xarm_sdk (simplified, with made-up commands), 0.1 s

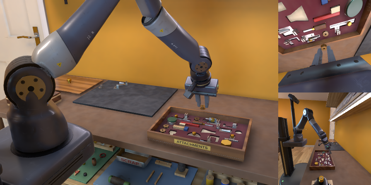R 554 -322 76, 43 2 -90, -4 100 1, 19. Base. Camera -373 -537 515, 82 43 -38, 44 -89 -6
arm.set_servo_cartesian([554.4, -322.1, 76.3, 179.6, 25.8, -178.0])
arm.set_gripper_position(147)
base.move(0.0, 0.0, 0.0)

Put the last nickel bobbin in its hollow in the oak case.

arm.set_servo_cartesian([530.5, -382.3, 73.9, 179.7, 25.6, -179.4])
arm.set_gripper_position(97)
